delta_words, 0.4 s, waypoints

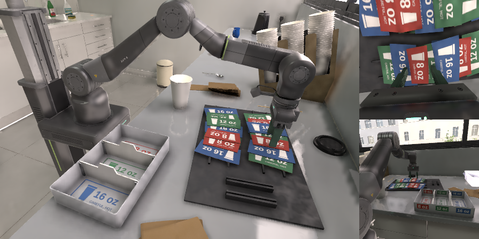R 319 404 529, 0 100 0, 27 0 96, 61. Base. Camera 448, 2 55 83, 100 -4 0

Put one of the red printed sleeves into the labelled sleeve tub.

R left 1 down 13 near 2 tipaway 0 B500500500
